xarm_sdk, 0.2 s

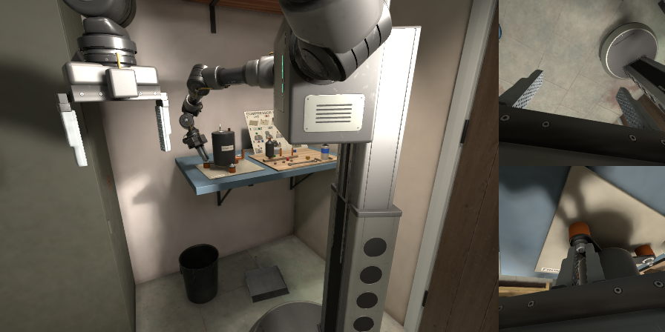R 455 -520 58, -42 17 -89, -38 -93 1, 13. L 402 299 283, 0 0 -100, -73 -69 0, 110. Base. Camera 206 650 356, 2 -96 -28, -100 -1 -3
right.set_servo_cartesian([455.3, -520.2, 58.2, 179.6, 27.0, -22.4])
right.set_gripper_position(97)
left.set_servo_cartesian([401.7, 298.7, 283.0, 179.8, -0.2, -46.8])
left.set_gripper_position(850)
base.move(0.0, 0.0, 0.0)

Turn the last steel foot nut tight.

right.set_servo_cartesian([453.1, -519.5, 57.0, 179.6, 27.1, -48.9])
right.set_gripper_position(4)
left.set_servo_cartesian([401.2, 299.6, 283.0, 179.9, -0.2, -46.7])
base.move(-0.1, 0.0, 0.0)
